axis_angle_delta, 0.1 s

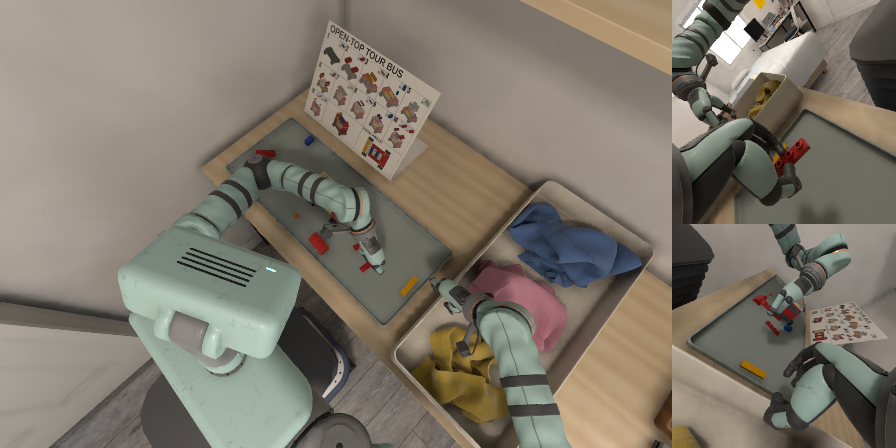R 476 -202 118, 1 3 -100, 24 97 3, 15, tips 14 20 90, 14 58 92, 5 37 63. L 427 -22 88, 0 -3 -100, 12 99 -3, 5, tips 15 -26 90, 15 -50 91, 5 -38 53. Base. Camera 227 -146 897, 24 31 -92, 72 -69 -4

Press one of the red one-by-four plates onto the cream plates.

right position: 0.0 0.0 0.0; gripper: 1.4; thumb: 0.0 0.1 0.0; index: -0.1 0.0 0.0; middle: 0.0 0.0 0.0
left position: 0.9 2.1 0.7; rotation: 0.02 0.06 1.00 9.0; gripper: 0.0; thumb: 0.1 -0.7 -0.3; index: 0.1 0.7 -0.3; middle: 0.0 0.0 0.0
base: 0.0 0.0 0.0
